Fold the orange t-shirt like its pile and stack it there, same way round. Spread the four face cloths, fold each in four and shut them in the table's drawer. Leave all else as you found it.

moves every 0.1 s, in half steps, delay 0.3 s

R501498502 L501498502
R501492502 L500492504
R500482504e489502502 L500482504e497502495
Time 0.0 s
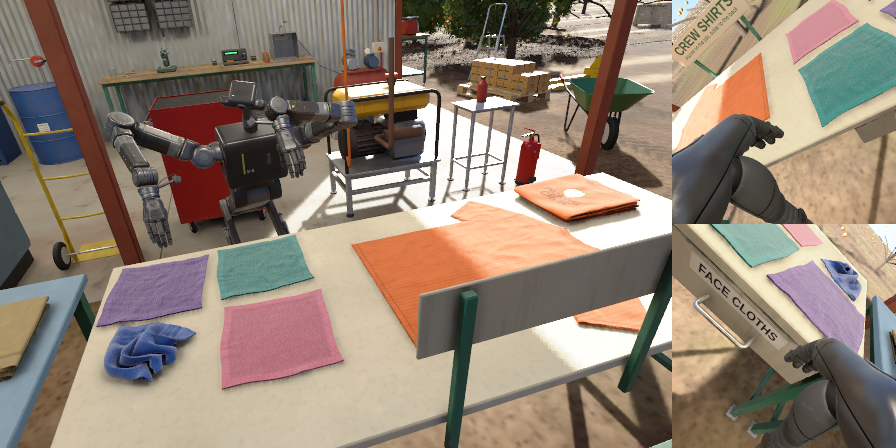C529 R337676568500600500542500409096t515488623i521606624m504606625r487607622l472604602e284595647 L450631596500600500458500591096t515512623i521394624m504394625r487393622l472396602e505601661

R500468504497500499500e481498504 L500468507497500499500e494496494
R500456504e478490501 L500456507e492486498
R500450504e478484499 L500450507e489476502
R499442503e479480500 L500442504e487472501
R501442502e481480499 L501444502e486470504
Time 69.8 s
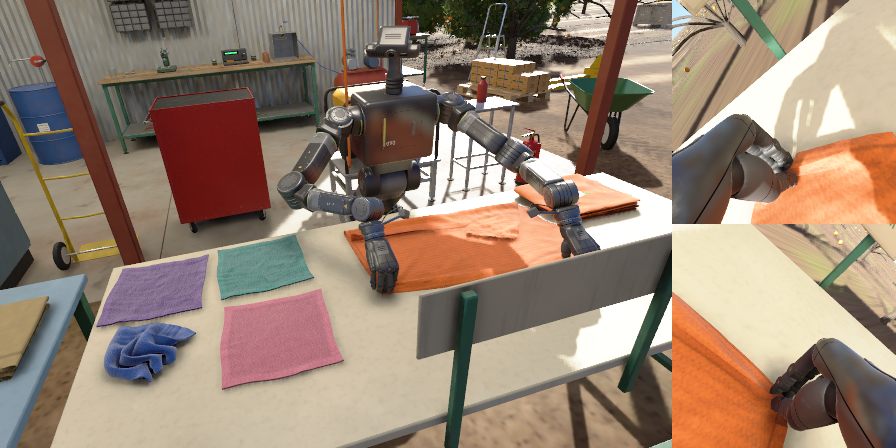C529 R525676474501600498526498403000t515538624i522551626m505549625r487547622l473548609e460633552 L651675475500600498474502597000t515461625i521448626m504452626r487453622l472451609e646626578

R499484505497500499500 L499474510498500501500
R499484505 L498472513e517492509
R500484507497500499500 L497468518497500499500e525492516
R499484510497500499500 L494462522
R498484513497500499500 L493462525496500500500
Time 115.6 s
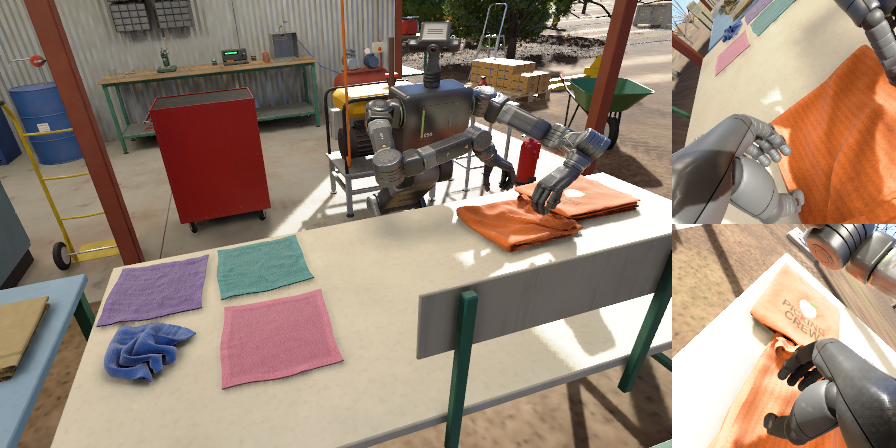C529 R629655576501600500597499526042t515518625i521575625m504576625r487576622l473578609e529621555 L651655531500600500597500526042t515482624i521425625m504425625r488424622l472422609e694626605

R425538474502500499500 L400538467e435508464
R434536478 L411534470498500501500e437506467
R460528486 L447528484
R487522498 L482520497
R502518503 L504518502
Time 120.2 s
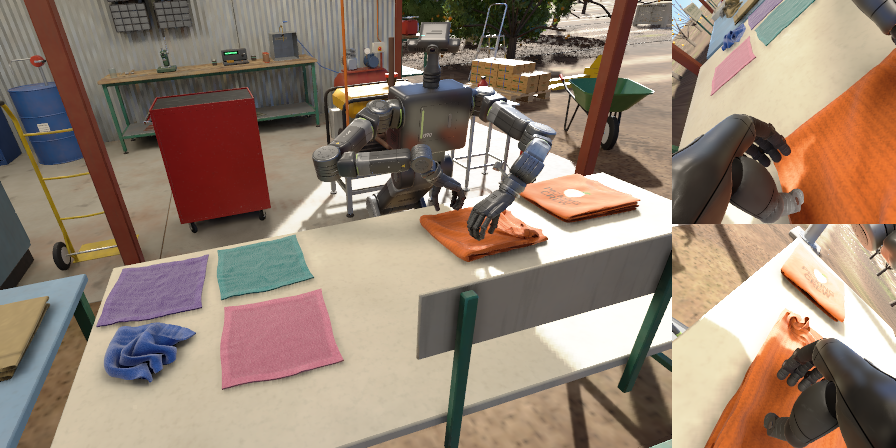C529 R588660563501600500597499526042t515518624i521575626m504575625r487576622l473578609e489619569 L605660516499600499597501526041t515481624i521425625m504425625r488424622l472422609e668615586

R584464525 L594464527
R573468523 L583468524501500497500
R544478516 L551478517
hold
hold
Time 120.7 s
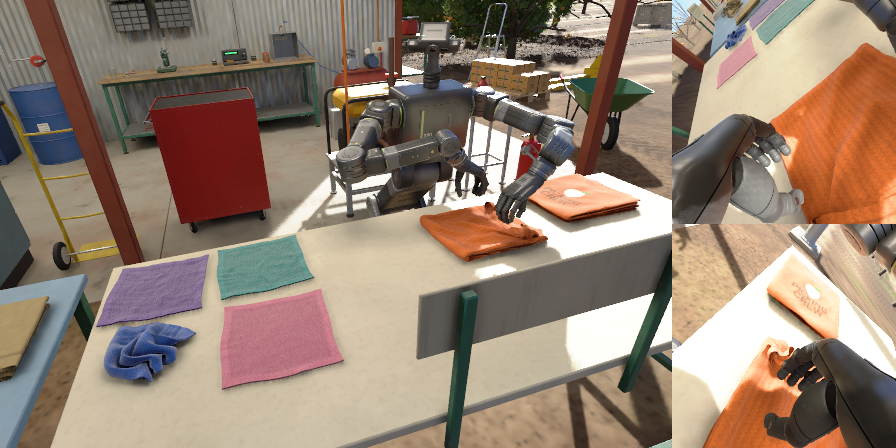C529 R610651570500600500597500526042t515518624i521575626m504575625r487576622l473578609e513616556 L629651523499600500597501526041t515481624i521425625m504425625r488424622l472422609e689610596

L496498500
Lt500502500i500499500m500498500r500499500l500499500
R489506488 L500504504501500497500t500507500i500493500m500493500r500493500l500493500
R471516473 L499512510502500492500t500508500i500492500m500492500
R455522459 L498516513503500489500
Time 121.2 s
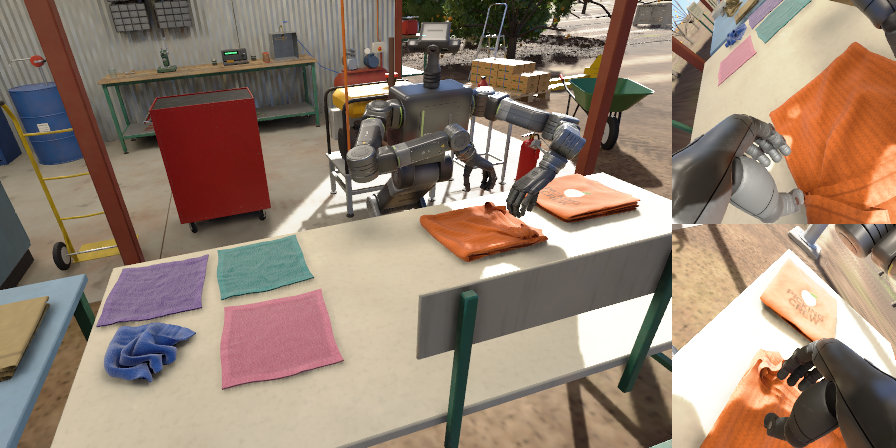C529 R613649571500600500597500526042t515518624i521575626m504575625r487576622l473578609e515615556 L633649524500600500597500526041t515481624i521425625m504425625r488424622l472422609e690610597

R451524455 L496518514502500487500l500498500
R451522455501500497500 L496518514502500487500
R454522457 L498518513504500486500
R453522458 L498518513504500486500
R454524457 L498516513502500487500
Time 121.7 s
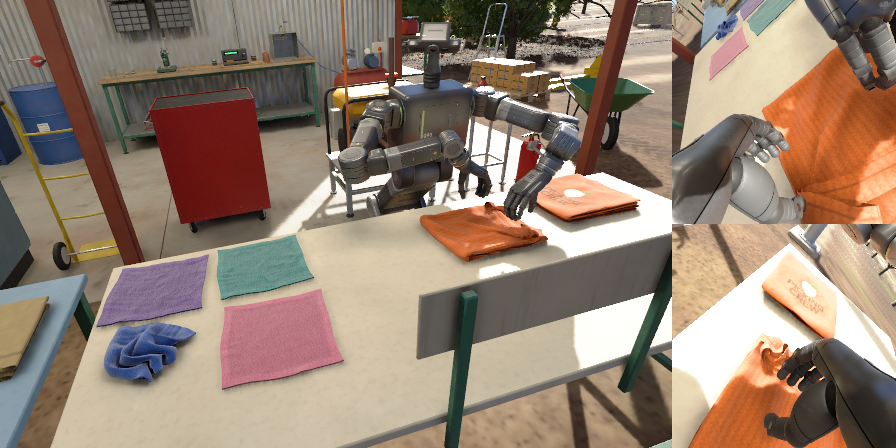C529 R606653564500600500597500526042t515518624i521575626m504575625r487576622l473578609e508617559 L634652526507600502596493526057t515489624i521417625m504417625r488417622l472415609e690610596

R453524455 L497518515503500489500
R453524455 L498516513503500489500
R454522457 L498518513505500488500
R453524458e476496514 L498518513504500486500
R453524458e478498515 L497518515504500486500
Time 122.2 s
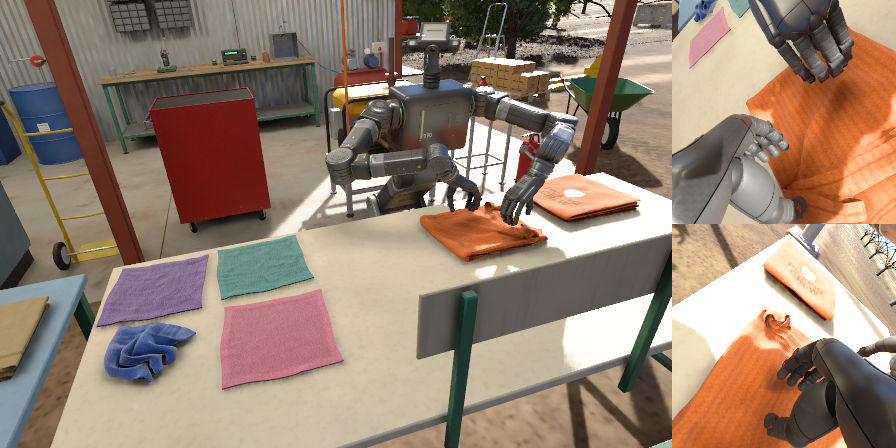C529 R594660551501600500597499526042t515518624i521575626m504575625r487576622l473578609e497620564 L633657529518598505595481526057t515489624i521417625m504417625r488417622l472414609e689610596

R454522457499500498500e482502513 L499518514502500487500
R468520468 L500514512502500492500
R485520486 L501512506
R499518498 L501508502
R502518503 L501510502
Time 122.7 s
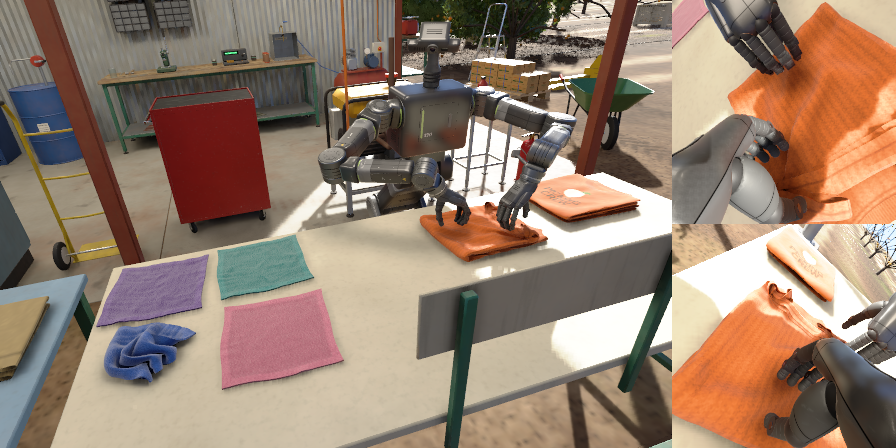C529 R583666541502600500597498526042t515518624i521575626m504575625r487576622l473578609e492620567 L633662532528596508592471525057t515489624i521417625m504417625r488417622l472414609e687609594

R502518503 L501508502
R501518502 L501508502
R501518502 L499508503
R501518502 L499510503
R502512503
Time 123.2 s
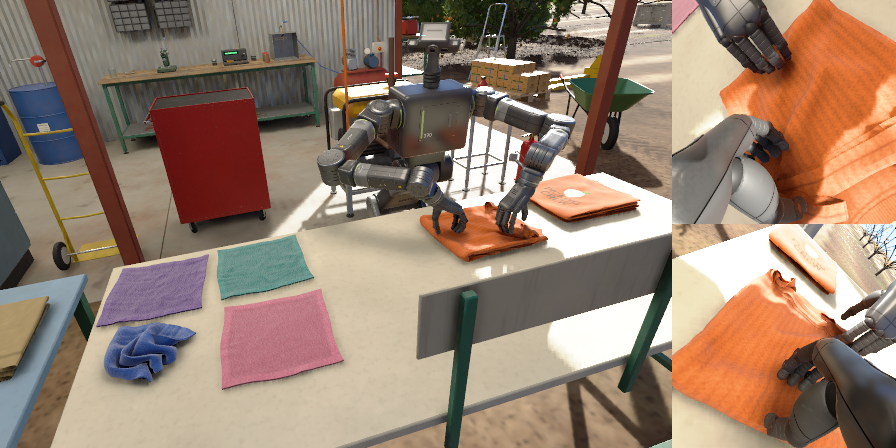C529 R581671539502600500597498526042t515518624i521575626m504575625r487576622l473578609e491622568 L633665533530595508592469525057t515489624i521417625m504417625r488417622l472414609e687611594

L502502503
Rt500499501
hold
hold
Ri500500499
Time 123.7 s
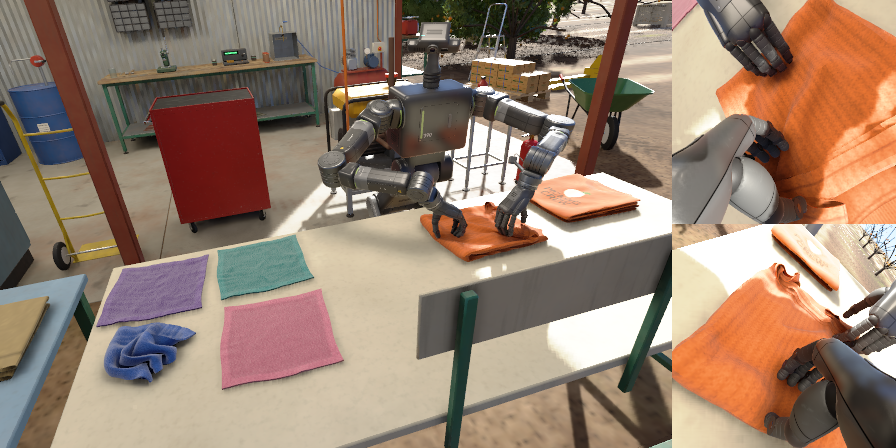C529 R581674539502600500597498526041t515519624i521575626m504575625r487576622l473578609e492623569 L633667533530595508592469525057t515489624i521417625m504417625r488417622l472414609e687612594

hold
L503498501
Rm500501501 L504498502
Ri499501500
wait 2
Rt499498500i500501501 L501504502
L501510502
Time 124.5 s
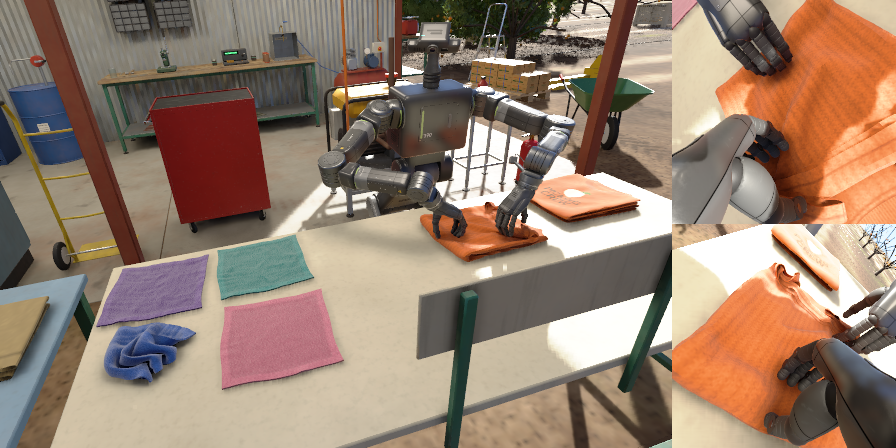C529 R581674539502600500597498526041t515519625i520575625m504575625r487576622l473578609e492623569 L633667533530595508592469525057t515489624i521417625m504417625r488417622l472414609e687612595

L501514502
Ri501500500 L504512502e500500500
L514508504
L525502504
Rt501498499 L534500506
Rm500502500 L535498508
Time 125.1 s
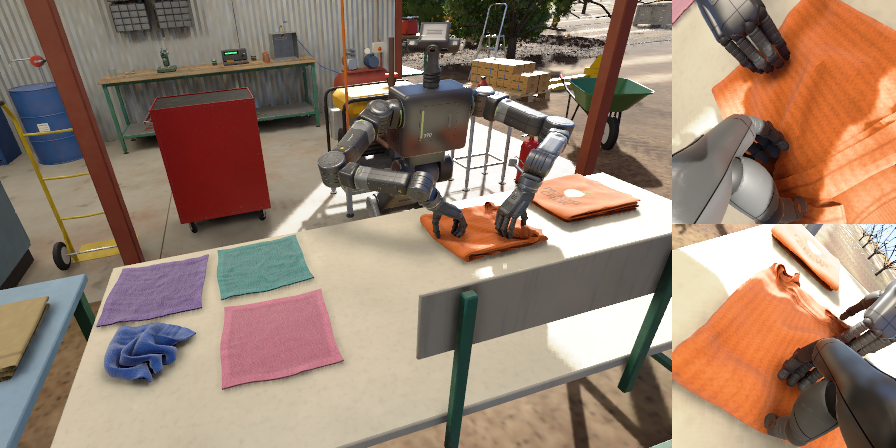C529 R581674539502600500597498526041t514518625i521575625m504575625r487576622l473578609e492623569 L634670533530595508592469525057t515489624i521417625m504417625r488417622l472414609e687612595

L535498508
Rt500499500 L534498506
Rt500499501 L534500506
Ri500501500 L534500506
L534500506
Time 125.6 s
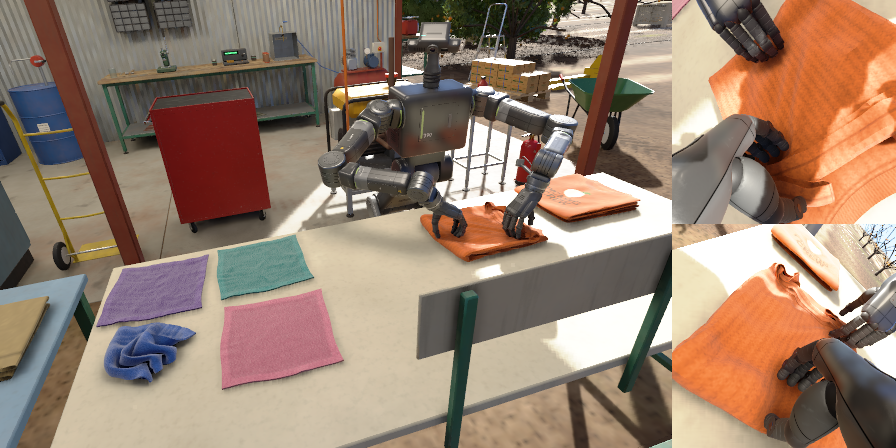C529 R581674539502600500597498526042t515518624i521575625m504575625r487576622l473578609e492623569 L641670534530595508592469525058t515489624i521417625m504417625r488417622l472414609e692613598

L534498506i499501500
Rt500499500 L534498506i499502500
Rm500501501 L534498506
L534500506m499501500
L534500506
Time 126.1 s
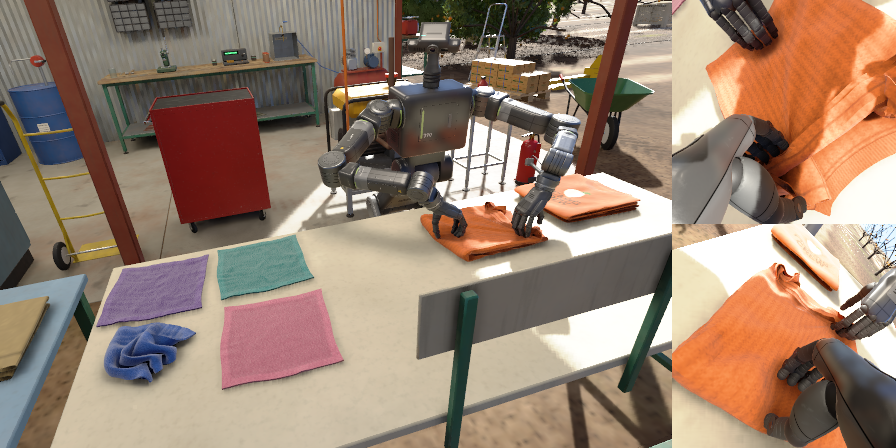C529 R581674539502600500597498526042t515518624i521575625m504576625r487576622l473578609e492623569 L649670535529595508592469525058t515489624i521416625m504416625r488417622l472414609e696613602

Rm500501500 L534498506i500499500e514492513
L534498506
L534498506
Rt500500501i499500501 L532500507
L534498506
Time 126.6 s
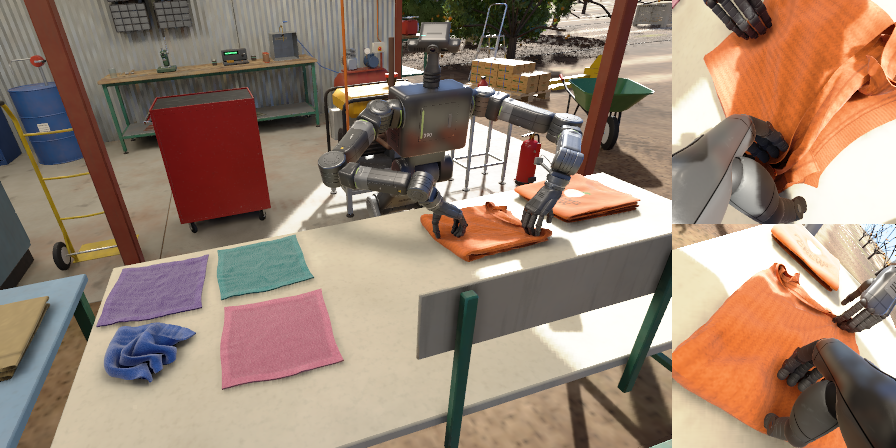C529 R581674539502600500597498526042t515518624i521575625m504575625r487576622l473578609e492623569 L658670536529595508592469525057t515489624i521417625m503417625r488417622l472414609e700612605

L532498507
Rt500499500 L534498506m501500500
Ri500501500 L531496505
Rm500500501 L521482509
L512466514
